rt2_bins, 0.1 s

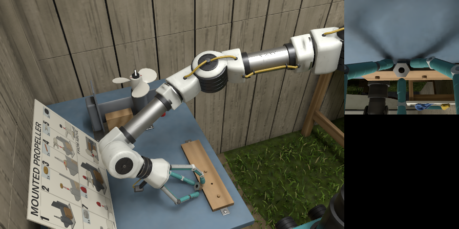R 512 -187 789, -72 5 -69, -40 -84 36, 33, tips 0 -22 199, 20 12 199, -19 12 199. Base. Camera 729 330 1583, -21 -72 -66, -95 32 -5

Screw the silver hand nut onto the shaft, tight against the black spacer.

0 128 128 128 128 128 128 212 128 130 128 127 127 128 129 126 128 128 128 128
